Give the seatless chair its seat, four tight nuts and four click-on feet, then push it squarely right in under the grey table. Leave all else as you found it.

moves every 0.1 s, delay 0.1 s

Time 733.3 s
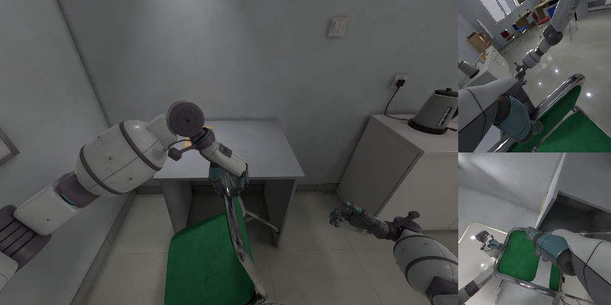C536 R605654345423478440437510577000t583617598i533600629m507605637e620626261 L497609348494600501401494509010t525455653i524424655m507427654e387592298 E500535

L501483506500512500500e509492510
L501483506500512500500e509492510
L500484506500512499500e509493509
L500484507501512499500e509492509
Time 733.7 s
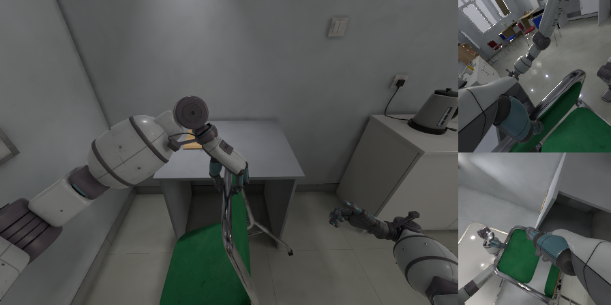C536 R605654345423478440437510577000t583617598i533600629m507605637e620626261 L497609351494600501403494524010t525455653i524424655m507426655e391591301 E500535

L500484508501512500500e510491510
L500484508501511500500e510490510
L501484507500511500500e510491509
L500484506500512500500e511490510
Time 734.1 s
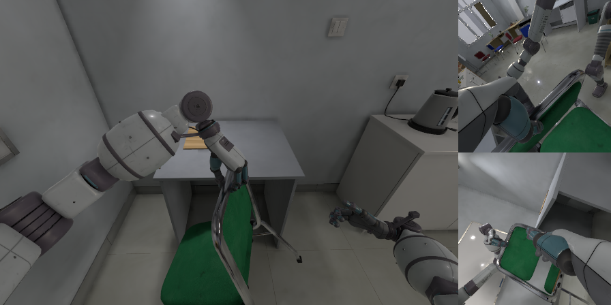C536 R605654345423478440437510577000t583617598i533600629m507605637e620626261 L496609356495600502410494542010t525455653i524424655m507426655e395589305 E500535

L500484506500512500500e511490510
L501484506500512500500e511490509
L501483505500512500500e512489510
L501483505500511500500e511489509
